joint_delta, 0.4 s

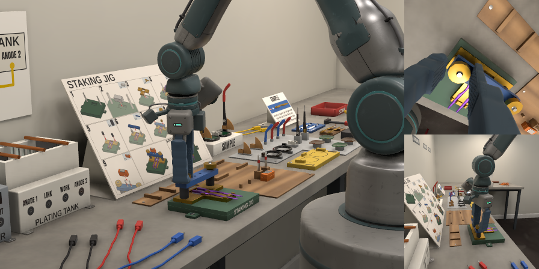R joints -17 26 119 -9 33 157, 493 118 75, 6 -6 -100, 73 -68 9, 35. Torso joints 139. Base. Camera -688 866 454, 81 -55 -21, -56 -83 -1

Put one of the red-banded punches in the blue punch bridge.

R501478495506527491500 B500500500
